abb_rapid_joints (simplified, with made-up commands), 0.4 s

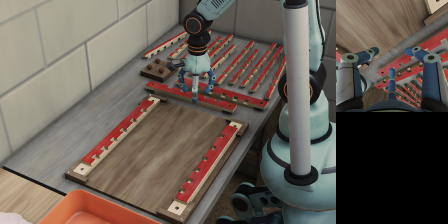R joints -4 -4 134 0 40 71, 291 24 83, -1 1 -100, 39 -92 -2, 65, tips 0 -41 146, 35 21 146, -35 20 146. Torso joints 166. Base. Camera -245 1161 889, 40 -71 -58, -87 -49 0
MoveAbsJ [-3.8,-4.0,133.8,0.2,39.6,70.7], v10, fine, tool0;
g_MoveTo 65.4;
Set_thumb [0.0,-41.4,146.2];
Set_index [34.6,20.5,146.2];
Set_middle [-35.2,20.0,146.4];
Set_torso [165.6];
Set_base [0.0,0.0,0.0];

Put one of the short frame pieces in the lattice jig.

MoveAbsJ [5.7,1.5,127.7,1.7,40.1,77.1], v200, fine, tool0;
g_MoveTo 65.7;
Set_thumb [0.0,-41.7,146.3];
Set_index [35.0,20.6,146.3];
Set_middle [-34.6,20.2,145.9];
Set_base [-0.2,-0.1,0.0];
